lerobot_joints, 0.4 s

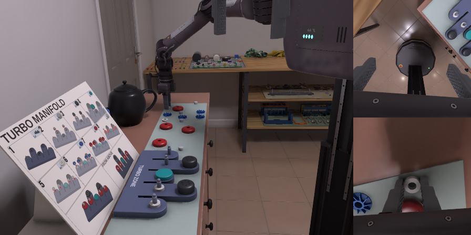R joints 78 99 -125 57 -48 25 108, 152 -751 18, 0 0 -100, -77 -64 0, 25. L joints 147 9 -131 83 -74 59 150, 505 86 436, 0 0 -100, 0 -100 0, 110. Torso joints 874. Camera 861 425 475, -51 -79 -35, -83 56 -5
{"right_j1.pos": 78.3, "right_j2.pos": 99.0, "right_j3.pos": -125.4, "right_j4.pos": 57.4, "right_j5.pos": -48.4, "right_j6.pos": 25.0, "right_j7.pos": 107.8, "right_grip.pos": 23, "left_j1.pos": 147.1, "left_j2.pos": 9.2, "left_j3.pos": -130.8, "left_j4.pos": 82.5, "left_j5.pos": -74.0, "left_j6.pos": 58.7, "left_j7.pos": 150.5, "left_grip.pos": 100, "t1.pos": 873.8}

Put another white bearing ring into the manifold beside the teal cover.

{"right_j1.pos": 76.6, "right_j2.pos": 110.4, "right_j3.pos": -105.0, "right_j4.pos": 68.5, "right_j5.pos": -65.2, "right_j6.pos": 14.2, "right_j7.pos": 97.6, "right_grip.pos": 18, "left_j1.pos": 147.2, "left_j2.pos": 9.4, "left_j3.pos": -130.8, "left_j4.pos": 82.7, "left_j5.pos": -74.0, "left_j6.pos": 58.7, "left_j7.pos": 150.5, "left_grip.pos": 100, "t1.pos": 873.7}
